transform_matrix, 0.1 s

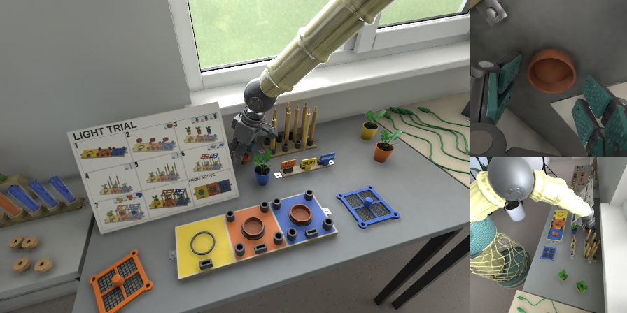R 949 -138 32, 32 11 -94, -33 94 0, 70. Base. Camera 491 210 517, 61 -44 -66, -64 -77 -8
matrix: -0.887 -0.332 0.320 0.949 -0.313 0.943 0.111 -0.138 -0.338 -0.002 -0.941 0.032; gripper: 0.070
base: 0.000 0.000 0.000

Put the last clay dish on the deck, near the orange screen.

matrix: -0.887 -0.332 0.320 0.949 -0.313 0.943 0.111 -0.139 -0.339 -0.002 -0.941 0.032; gripper: 0.048
